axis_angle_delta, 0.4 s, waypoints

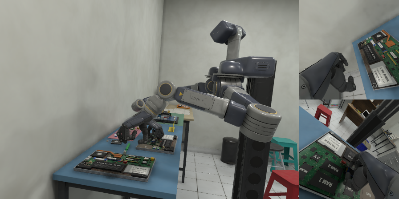R 417 -75 21, -2 1 -100, -100 5 2, 9, tips 18 30 107, 18 63 108, 6 44 65, -10 41 58, -22 41 52. L 434 430 151, 0 0 -100, -98 -20 0, 23, tips 16 -20 107, 16 -73 108, 7 -44 74, -10 -40 66, -21 -39 59. Base. Camera 260 1132 404, 17 -98 -11, -98 -18 7

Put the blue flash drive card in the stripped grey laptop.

right position: 0.1 -0.1 -0.3; rotation: -0.45 0.16 0.88 2.3; gripper: 0.0; thumb: 0.0 0.4 -0.2; index: 0.0 -0.4 -0.2; middle: 0.0 0.0 0.0; ring: 0.0 0.0 0.0; little: 0.1 -0.1 0.0
left position: 0.0 0.0 0.0; rotation: -0.53 0.05 -0.85 0.9; gripper: 2.4; thumb: 0.1 0.1 0.0; index: 0.0 0.0 0.0; middle: 0.0 0.0 -0.1; ring: 0.0 0.0 0.0; little: 0.0 0.0 0.0
base: -0.1 0.0 0.0
